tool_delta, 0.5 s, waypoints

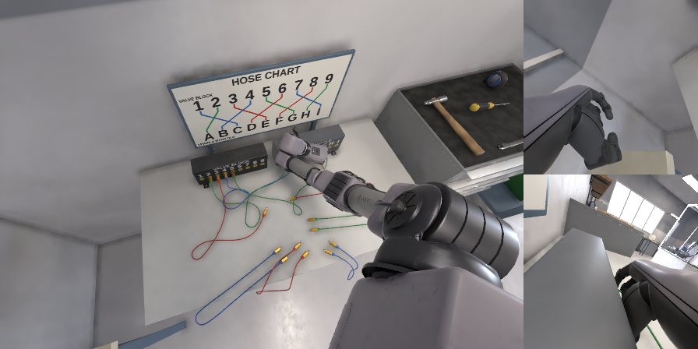R 263 856 548, 25 95 21, 97 -22 -13, 5, tips 11 32 107, 22 60 109, 5 44 65, -12 42 57, -28 40 52. L -373 600 -200, -49 86 12, 63 45 -64, 12, tips 16 -28 108, 23 -66 109, 5 -43 74, -11 -40 66, -27 -38 59. Base. Head -58 62. Camera 896, 0 88 47, 100 0 0

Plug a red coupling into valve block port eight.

R490507473500499499504t504496501i500505500m500499509r500498509l500498507 L500500500500500500499t500500500i501500500m500500500r500500500l500500500 B500500500 E500500
